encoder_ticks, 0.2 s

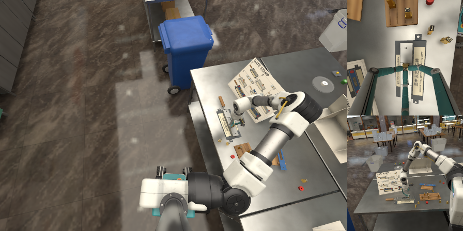R joints -59 143 2 91 -60 34 126, 485 -435 924, -1 -18 -98, 26 95 -18, 8, tips 0 -12 199, 12 9 199, -3 3 199. Torso joints 493. Base. Camera 38 -8 1996, 42 2 -91, 4 -100 -1
1381,3679,2066,3088,1366,2432,3485,8,0,-12,199,12,9,199,-3,3,199,493,0,0,2048

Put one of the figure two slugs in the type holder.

1381,3679,2065,3089,1363,2428,3485,0,0,-5,197,2,0,194,4,-1,196,493,0,0,2048
